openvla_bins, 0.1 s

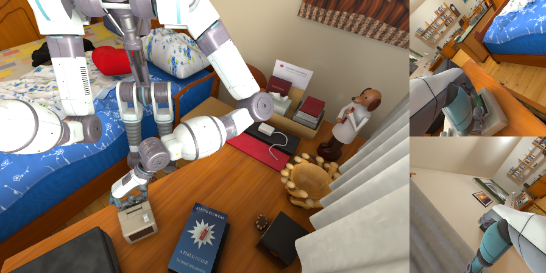R -411 100 220, 68 57 -45, -67 26 -69, 119, tips 21 -14 152, 30 130 154, 6 130 155. L -269 249 785, 2 79 62, 91 -27 31, 14, tips 24 -34 134, 26 -82 135, 9 -54 93. Camera 833, 5 -67 -74

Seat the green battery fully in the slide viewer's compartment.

128 128 128 128 128 128 255 128 128 128 128 128 128 128 128 128 128 130 130 128 128 128 30 128 128 128 128 128 128 128 128 128
